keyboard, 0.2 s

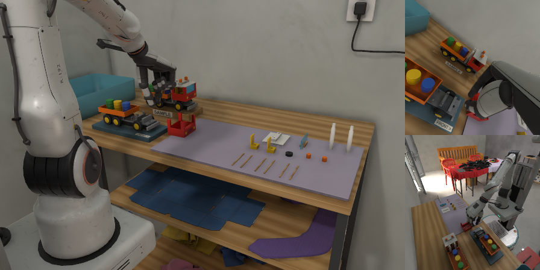R -177 337 1083, 0 100 1, 51 -1 86, 0, tips 22 50 177, 23 82 178, 9 62 106, -14 57 94, -31 55 84. Base. Camera 465, -1 40 92, 100 3 0

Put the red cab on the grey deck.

> d21 f2 s3 q1 z23 thumb 0 -11 1 index 0 12 1
